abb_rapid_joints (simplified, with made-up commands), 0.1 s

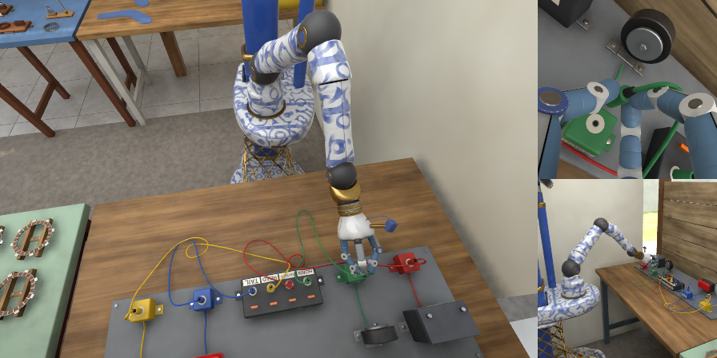R joints -29 42 -12 98 11 -19 84, 733 205 118, 85 16 -50, 25 -96 11, 7, tips 0 -16 146, 5 7 142, -6 7 145. Torso joints 480. Base. Camera 836 -33 764, -52 2 -85, 7 100 -2
MoveAbsJ [-28.6,42.3,-12.2,98.1,10.6,-19.1,84.3], v10, fine, tool0;
g_MoveTo 6.6;
Set_thumb [0.0,-15.8,145.6];
Set_index [5.2,7.4,141.8];
Set_middle [-5.6,7.1,144.7];
Set_torso [479.8];
Set_base [0.0,0.0,0.0];

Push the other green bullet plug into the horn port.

MoveAbsJ [-29.2,42.4,-13.1,98.7,9.1,-19.7,86.2], v40, fine, tool0;
g_MoveTo 11.9;
Set_thumb [0.0,7.6,132.3];
Set_index [-12.0,-7.5,126.7];
Set_middle [17.5,-9.9,123.6];
Set_base [0.0,0.1,0.0];
